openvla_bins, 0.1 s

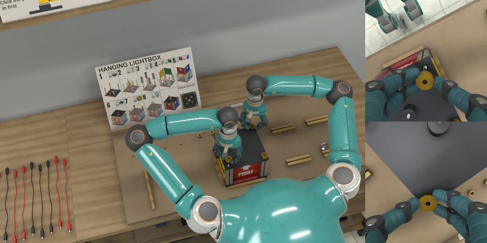R 277 17 1750, 8 63 78, -92 -25 29, 16, tips 0 -17 145, 12 17 146, -12 17 146. L 168 133 1637, 8 63 77, -96 -16 24, 17, tips 0 17 145, 12 -16 146, -12 -16 146. Base. Camera 1549, -8 -63 -77

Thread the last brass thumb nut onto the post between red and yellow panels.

128 128 128 128 128 128 4 128 128 128 128 128 128 128 128 128 128 130 129 128 128 128 3 128 128 128 128 128 128 128 128 128 128 128 128
